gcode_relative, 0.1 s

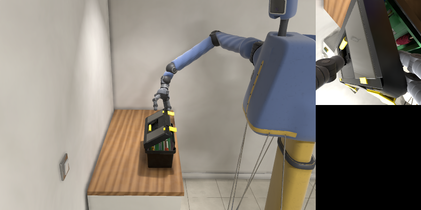R 689 -325 258, 4 77 -64, -62 -48 -62, 75, tips 0 -49 177, 15 49 178, -15 48 178. Base. Camera 475 1442 1061, 12 -91 -39, -99 -14 1

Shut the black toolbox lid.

G91 G1 X-4.3 Y0.9 Z-4.6 A-0.1 B-1.2 C2.2 S73.6
M100 (index) 0.0 -1.1 0.1
